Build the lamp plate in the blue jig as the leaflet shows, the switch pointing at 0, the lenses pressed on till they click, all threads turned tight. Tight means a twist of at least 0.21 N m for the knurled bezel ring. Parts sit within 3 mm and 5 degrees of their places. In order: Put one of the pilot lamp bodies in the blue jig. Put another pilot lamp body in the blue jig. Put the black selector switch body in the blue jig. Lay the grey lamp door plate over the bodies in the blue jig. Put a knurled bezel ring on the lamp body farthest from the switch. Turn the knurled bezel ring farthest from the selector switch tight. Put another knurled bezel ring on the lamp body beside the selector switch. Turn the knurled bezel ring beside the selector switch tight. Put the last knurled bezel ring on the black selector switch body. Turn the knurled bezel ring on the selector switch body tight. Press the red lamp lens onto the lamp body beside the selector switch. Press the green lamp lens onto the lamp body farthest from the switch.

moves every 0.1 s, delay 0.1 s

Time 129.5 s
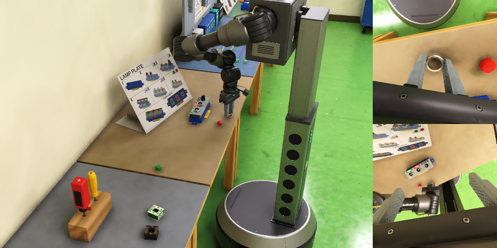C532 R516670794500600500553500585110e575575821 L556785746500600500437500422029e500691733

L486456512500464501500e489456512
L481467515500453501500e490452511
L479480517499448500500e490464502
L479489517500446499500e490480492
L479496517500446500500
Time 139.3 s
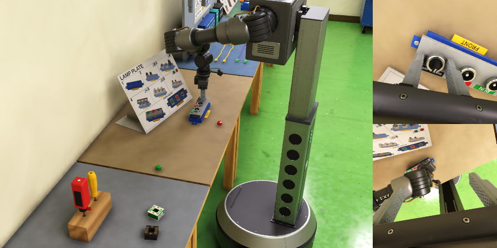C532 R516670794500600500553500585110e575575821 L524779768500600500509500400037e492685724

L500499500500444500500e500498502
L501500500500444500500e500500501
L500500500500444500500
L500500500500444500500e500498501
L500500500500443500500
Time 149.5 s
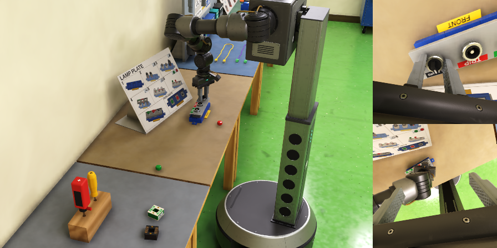C532 R516669794500600500553500585110e575575821 L524779768500600499413500451029e492671733

L499500502501558500500
L500501502501557500500e500500500
L500500502500558500500e500500500
L500500502500558500500e499502498
L500500502500558499500e500500500
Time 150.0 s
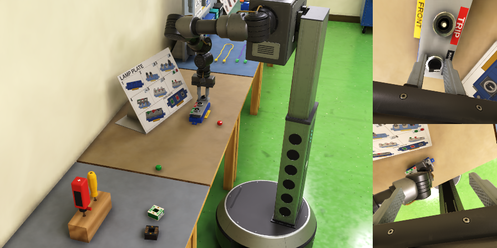C532 R516669794500600500553500585110e575575821 L524779768500600499413500549029e492671733

L501500501501558499500e499501498
L501501501501557500500e500500500
L501500501500557500500
L501500501500557500500
L501500501500554500500
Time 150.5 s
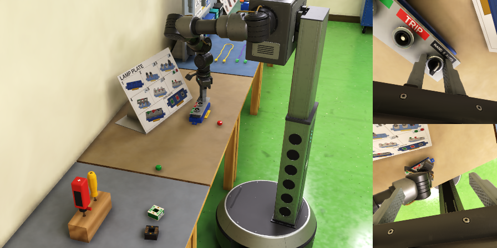C532 R516670794500600500553500585110e575575821 L524779768500600500496500600029e493668734

L501500501500536500500
hold
L500500500
hold
hold
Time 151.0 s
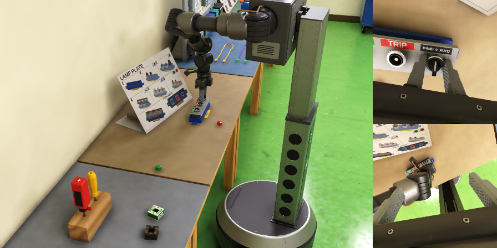C532 R516670794500600500553500585110e575575821 L524779768500600500537500593029e494666736

L500500500500500500510
L500500500500500500508
hold
hold
L500500500500488500500
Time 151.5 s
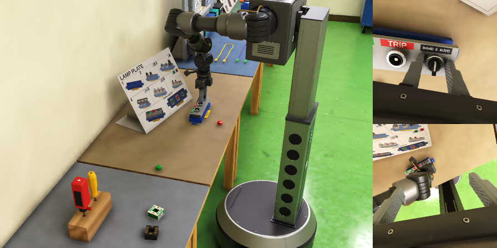C532 R516670794500600500553500585110e575575821 L524779768500600500537500593037e494666736

L500500500500466500500
L500500500500449500500
L501500500500443500500
L500500500500442500500
L501501500500441500500
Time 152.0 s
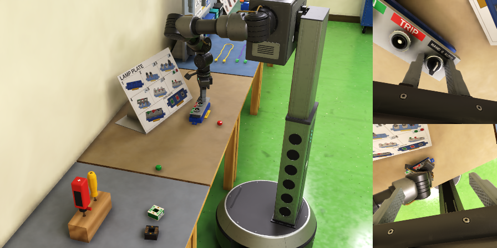C532 R516670794500600500553500585110e575575821 L524779768500600500467500594037e492673731

L500500499500441500500
L500500500500441500500
L500500500500442501500
L500500500500442501500
L500500500500442500500e501512494
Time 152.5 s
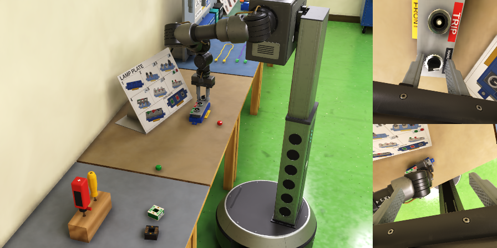C532 R516670794500600500553500585110e575575821 L524779768500600500402500520037e491681726

L500500499500442500500
L501500500500443500500
L501500500500442500500e501508497
L500500500500442500500e500501500
L500500500500442500500
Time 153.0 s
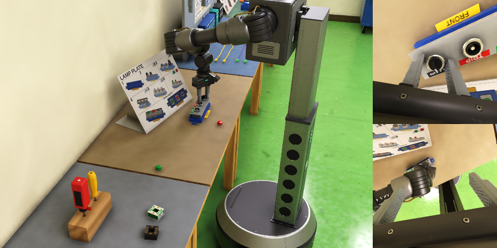C532 R516670794500600500553500585110e575575821 L524779768500600500433500426037e491685724

L500500500500455500464e501501500
L500501499500476500500
L500500500
L500500500500499500500
hold
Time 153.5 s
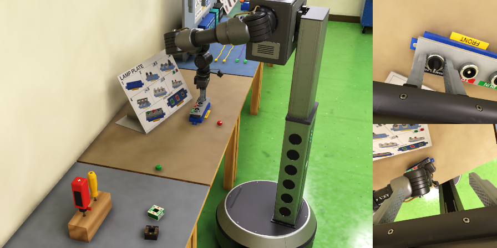C532 R516670794500600500553500585110e575575821 L524779768500600500478500402029e492685723

hold
L501500500500511500500
L501500500500530500500
L500500500500545500500
L500500500499550500500
